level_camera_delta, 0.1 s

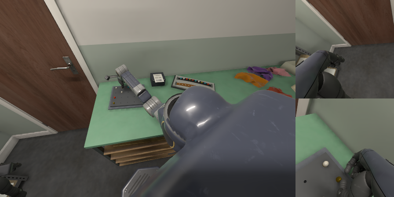R -218 560 642, 1 100 0, -39 0 92, 6, tips 18 32 107, 18 62 107, 7 44 74, -10 40 66, -21 39 60. L -453 448 17, 0 100 0, 76 0 -65, 96, tips 15 12 123, 21 -106 124, 4 -106 125, -13 -107 122, -28 -104 102. Base. Head -50 48. Camera 598, 0 75 67, 100 0 0

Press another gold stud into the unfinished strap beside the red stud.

R500503499500500500501t500500500i500499500m500500500l500500500 L500500500500500500500 B500500500 E501500
